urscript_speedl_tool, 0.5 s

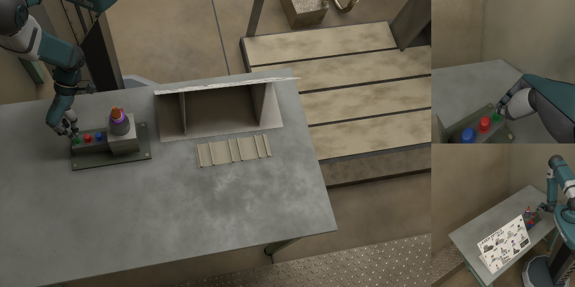R -333 1179 470, 31 88 -35, -76 0 -65, 0, tips 14 41 124, 17 50 125, 6 44 65. Base. Camera 1296, 7 93 36, 100 -8 0

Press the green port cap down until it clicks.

speedl(in_tool([0.038, 0.070, -0.141, -0.09, 0.01, 0.15]), a=5)
rq_move(132)
set_thumb([-0.003, -0.099, 0.010])
set_index([-0.008, 0.101, 0.011])
set_middle([0.000, -0.001, 0.016])
set_base([0.000, 0.000, 0.000])
